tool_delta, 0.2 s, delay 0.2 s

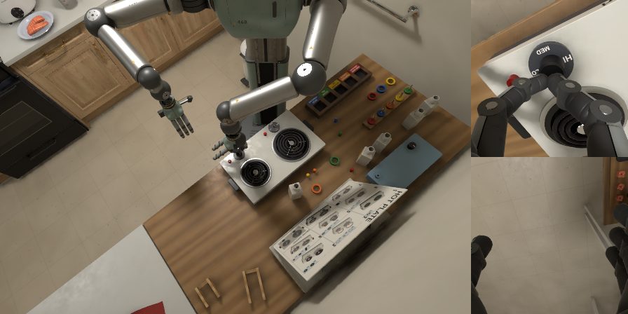R -386 1023 630, 0 100 0, 52 0 -86, 115, tips 0 -67 145, 23 66 147, 0 66 147, -23 66 147. L -136 1088 504, -1 100 0, 99 1 13, 0, tips 0 7 147, 23 -103 129, 0 -8 147, -23 -103 129. Base. Camera 1204, -12 91 40, 99 13 0

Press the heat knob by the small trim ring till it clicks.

R502499498500500500501t500500500i500499500m500501500r500499500 L502501499501500500500t500498501i500500500m500504498r500501500 B500500500
